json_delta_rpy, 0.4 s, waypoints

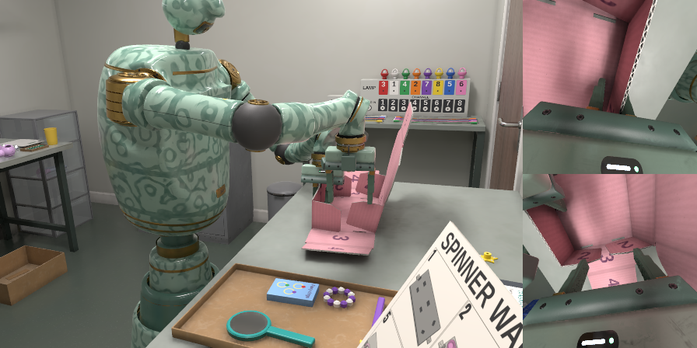R 509 -50 93, 1 0 -100, 100 3 1, 81. L 420 50 16, -1 -21 -98, -100 -3 2, 18. Base. Camera 634 -1063 451, -31 91 -28, 95 31 -4

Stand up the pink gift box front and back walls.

{"right": {"position": {"x": -12.3, "y": -1.2, "z": -7.8}, "rotation": {"roll": 0.1, "pitch": 1.2, "yaw": -0.1}, "grip": 0.50}, "left": {"position": {"x": 0.5, "y": -0.3, "z": -13.2}, "rotation": {"roll": 0.1, "pitch": 1.3, "yaw": 0.3}}, "base": {"forward": 0.3, "left": 0.0, "turn_left": 0.0}}
